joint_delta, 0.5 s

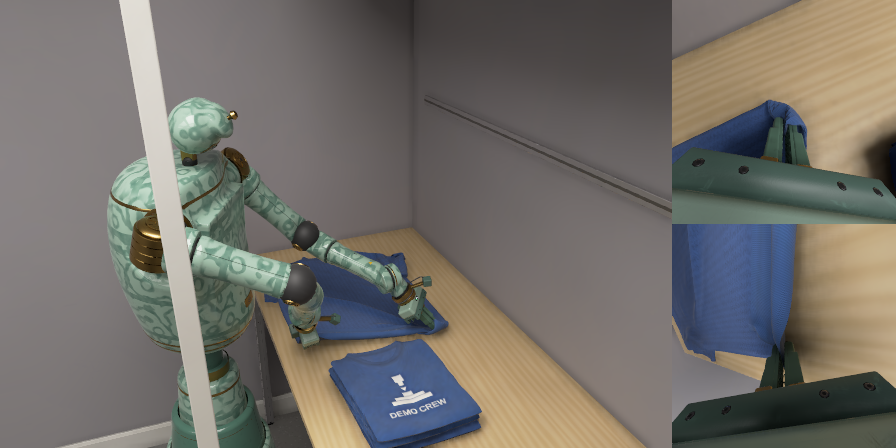R joints 75 -6 -135 87 65 -16 91, 263 130 23, -14 55 -83, 42 -72 -55, 4. L joints 39 17 -43 56 21 -53 37, 631 238 29, 64 9 -76, -16 -95 -25, 6. Torso joints 428. Base. Camera 633 -1357 1072, -16 90 -41, 99 16 -4

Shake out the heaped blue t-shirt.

R500501500501499499501524 L501499500497500502499527 B500500500
